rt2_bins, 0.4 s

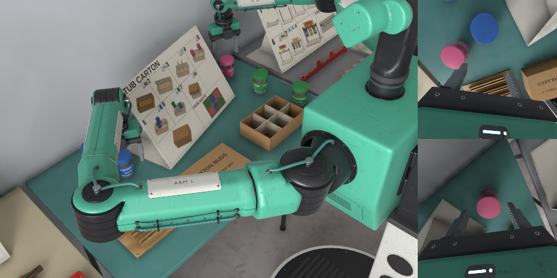R 785 -258 112, -1 0 -100, -40 -92 0, 78. L 594 357 131, -1 -1 -100, -55 -84 1, 78. Base. Camera -246 776 1028, 55 -48 -68, -71 -71 -7

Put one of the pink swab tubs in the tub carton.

0 128 128 127 128 128 128 74 155 172 115 128 128 110 73 128 128 128
